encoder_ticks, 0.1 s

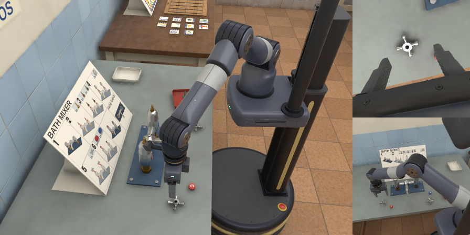R joints -55 64 48 0 69 61, 415 503 918, 0 -1 -100, -11 -99 1, 74. Torso joints 549. Base. Camera 429 1111 1732, -2 -75 -66, -100 1 2
1424,2771,2591,2045,2832,2742,74,549,0,0,2048

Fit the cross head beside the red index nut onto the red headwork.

1411,2808,2582,2047,2800,2755,74,549,0,0,2048
